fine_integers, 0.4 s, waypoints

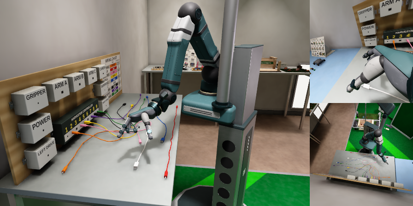R 134 534 133, -41 71 -56, 86 50 0, 72, tips 15 -12 123, 15 106 124, 6 43 75. Base. Camera -352 1059 491, 57 -76 -31, -80 -59 -1
13370,53419,13254,-11091,-19371,-5918,7173,1522,-1220,12297,1512,10582,12363,578,4324,7458,0,0,0

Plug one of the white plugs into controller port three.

13774,53348,13234,-11071,-19457,-5889,7182,1520,-1247,12330,1518,10593,12365,576,4325,7470,-287,0,184
